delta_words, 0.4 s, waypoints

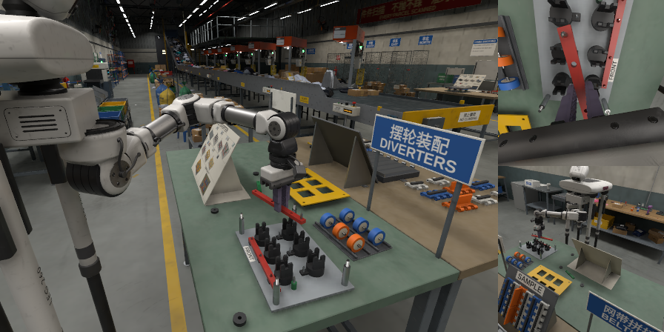R 86 378 669, 1 100 0, -82 0 -58, 15. Base. Camera 534, 0 36 93, 100 1 0

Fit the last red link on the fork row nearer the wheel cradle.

R right 38 down 63 near 59 cw 17 close 15 B500500500
